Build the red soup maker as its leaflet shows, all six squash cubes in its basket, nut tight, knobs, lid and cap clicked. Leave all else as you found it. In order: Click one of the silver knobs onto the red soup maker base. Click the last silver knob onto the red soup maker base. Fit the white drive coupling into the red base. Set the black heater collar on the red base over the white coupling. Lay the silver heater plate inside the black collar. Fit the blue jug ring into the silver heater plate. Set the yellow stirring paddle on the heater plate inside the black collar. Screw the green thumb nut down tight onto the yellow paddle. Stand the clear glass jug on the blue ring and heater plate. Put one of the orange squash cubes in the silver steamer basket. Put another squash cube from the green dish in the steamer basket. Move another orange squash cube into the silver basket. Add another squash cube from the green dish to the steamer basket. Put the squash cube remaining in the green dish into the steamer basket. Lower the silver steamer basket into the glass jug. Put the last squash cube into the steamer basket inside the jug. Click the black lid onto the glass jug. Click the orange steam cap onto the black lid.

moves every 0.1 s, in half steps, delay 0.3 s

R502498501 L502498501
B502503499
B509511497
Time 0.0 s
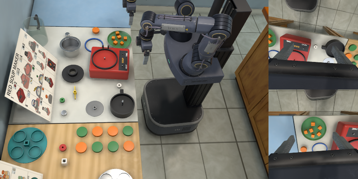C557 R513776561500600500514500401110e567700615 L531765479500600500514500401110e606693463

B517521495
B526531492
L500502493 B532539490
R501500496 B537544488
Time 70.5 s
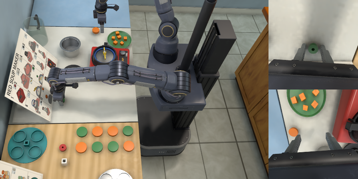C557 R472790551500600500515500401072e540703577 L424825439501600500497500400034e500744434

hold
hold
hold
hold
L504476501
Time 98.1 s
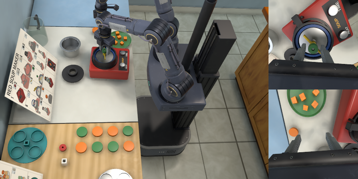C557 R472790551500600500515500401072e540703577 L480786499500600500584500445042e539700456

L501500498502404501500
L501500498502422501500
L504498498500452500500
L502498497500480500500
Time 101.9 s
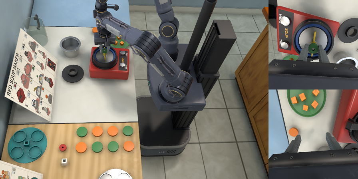C557 R472790551500600500515500401072e540703577 L480786500500600500400500496027e528705442

L502500497500608500500
L501500498500608500500
L501500498500610500500
L501500498500608500500
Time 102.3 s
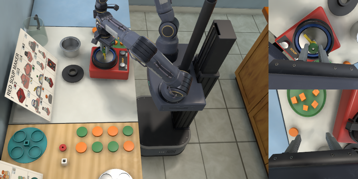C557 R472790551500600500515500401072e540703577 L480786500500600500435500576027e524709437

L501500498500608500500
L501500498500596500500e478524486
L501500498500576500500
L501500498500550500500
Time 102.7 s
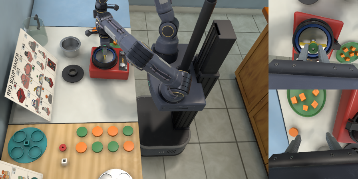C557 R472790551500600500515500401072e540703577 L480786500500600500501500600027e521712434

L501500498500522500500
hold
hold
L503500500499500502515
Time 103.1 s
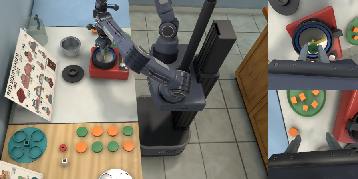C557 R472790551500600500515500401072e540703577 L480786499500600500548500588027e517716431

hold
hold
hold
hold
hold
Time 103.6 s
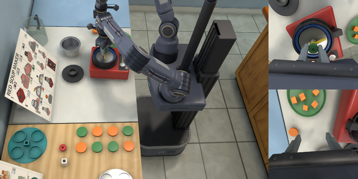C557 R472790551500600500515500401072e540703577 L480786499500600500548500588027e517716431

L502498497500496500500
L502498497500472500500
L501498498500442500500
L503498500500416500500
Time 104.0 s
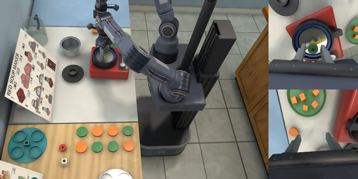C557 R472790551500600500515500401072e540703577 L480786500500600500547500588042e517716432

L503498500500400500500
L501498498500392500500
L501498498500392500500
L501498498500390500500
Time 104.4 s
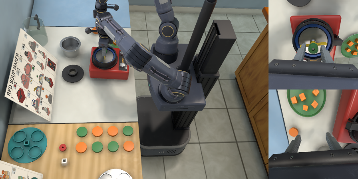C557 R472790551500600500515500401072e540703577 L480786500500600500492500600042e520712434

L503498500500390500500
L503498500500390500500
L503498500500392500500
L502498497500390500500
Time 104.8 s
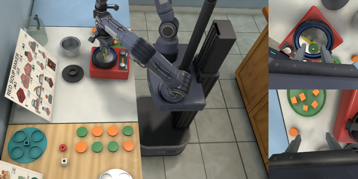C557 R472790551500600500515500401072e540703577 L480786499500600500429500570042e523709437

L502498497500390500500
L501500498500392500500
L503498500499390502500
L503498500499392502500
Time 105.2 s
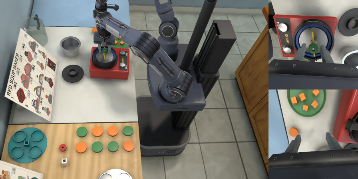C557 R472790551500600500515500401072e540703577 L480786499500600500401500488042e528705442

L502498497500392500500e511492516
L501498498500390500500
L501498498500390500500
L503500500500390500500
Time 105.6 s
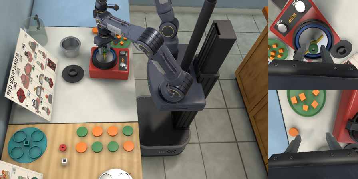C557 R472790551500600500515500401072e540703577 L480786500500600500433500426042e531703445

L502498497502392501500
L501498498502388501500
L503498500500392500500
L503500500500394500500
